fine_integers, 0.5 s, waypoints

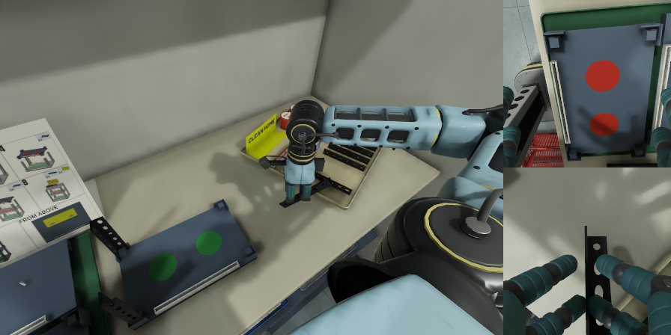R 330 -374 964, -2 -5 -100, 75 -67 1, 14, tips 19 -15 131, 19 15 131, -19 7 128, -19 -7 128. L 333 398 1057, -1 -8 -100, 99 -17 0, 112, tips 19 66 131, 19 -66 131, -19 -66 131, -19 66 131. Base. Head -39 46. Camera 114 -51 1446, 54 -44 -72, -63 -78 0
32995,-37355,96446,28375,12683,-649,1373,1858,-1508,13123,1857,1485,13095,-1857,671,12818,-1857,-713,12849,33274,39767,105662,23627,19850,-999,11170,1859,6610,13104,1857,-6610,13103,-1857,-6610,13103,-1857,6614,13101,0,0,0,-6819,8037

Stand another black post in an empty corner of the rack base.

31168,-23346,98032,21783,15786,-6651,1411,1858,-1527,13129,1857,1492,13110,-1857,-434,12244,-1857,405,12277,33295,39789,105647,23611,19838,-1023,11170,1859,6611,13104,1857,-6610,13103,-1857,-6610,13103,-1857,6615,13101,1,1,-1,-6813,8037
